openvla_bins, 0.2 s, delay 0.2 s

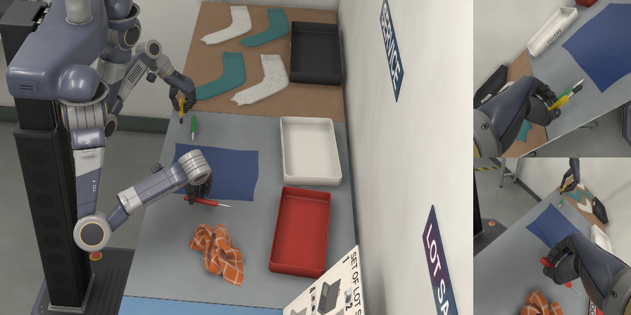R -128 110 1897, -4 77 63, 2 -63 78, 10, tips 17 28 124, 21 55 126, 4 52 125, -12 48 122, -27 49 109. L -184 -170 2262, -4 77 64, -99 -10 5, 10, tips 16 -30 124, 21 -56 125, 4 -55 125, -12 -52 122, -28 -53 109. Base. Camera 2175, 4 -77 -63

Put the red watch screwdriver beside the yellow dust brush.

128 127 128 126 150 145 0 128 128 128 128 128 128 128 128 128 128 128 128 128 128 128 156 144 108 127 142 140 0 127 128 128 128 128 128 128 128 128 128 129 128 128 128 128 128 128 128
